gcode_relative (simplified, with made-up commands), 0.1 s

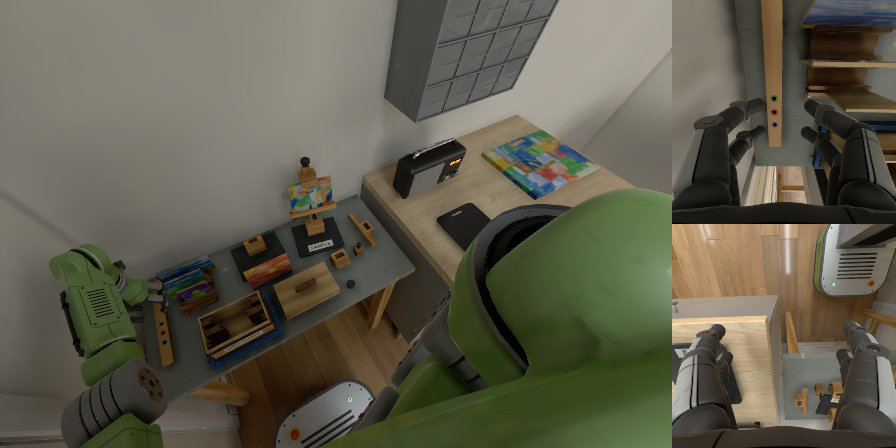R 173 -473 212, 0 0 -100, 0 100 0, 126, tips 18 -74 147, 18 74 147, -18 74 147, -18 -74 147. L 566 299 113, 1 0 -100, 0 -100 0, 43, tips 18 30 147, 18 -30 147, -18 -30 147, -18 30 147. Base. Camera 97 -34 863, 52 -28 -81, -47 -88 0

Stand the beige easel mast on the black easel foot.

T2 G91 G1 X3.9 Y3.5 Z-11.8 A0.0 B0.0 C0.0 S43.5
